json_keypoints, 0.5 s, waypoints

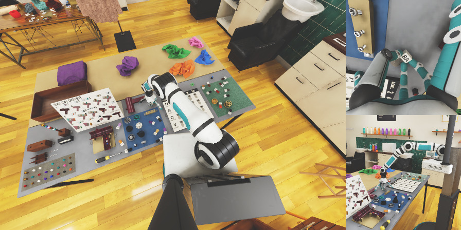R 611 328 819, 0 0 -100, 92 -40 0, 22, tips 0 -16 148, 112 -36 129, 11 19 147, -9 16 145, -112 -36 129. Base. Camera 4 184 1799, 42 -4 -90, -10 -100 0
{"arm": {"points": [611.3, 328.1, 938.9, 592.3, 336.3, 818.9, 630.6, 319.5, 819.0], "thumb": [0.0, -16.1, 148.5], "index": [111.6, -36.5, 129.4], "middle": [11.3, 19.4, 146.8], "ring": [-9.1, 15.8, 145.5], "little": [-111.6, -36.5, 129.4]}, "base": [0.0, 0.0, 0.000]}

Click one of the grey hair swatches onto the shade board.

{"arm": {"points": [611.3, 328.2, 944.6, 599.1, 333.4, 824.6, 623.8, 322.6, 824.6], "thumb": [0.0, 10.0, 133.6], "index": [111.9, -36.6, 129.1], "middle": [2.3, 1.6, 135.8], "ring": [-0.9, -1.7, 133.5], "little": [-111.9, -36.6, 129.1]}}
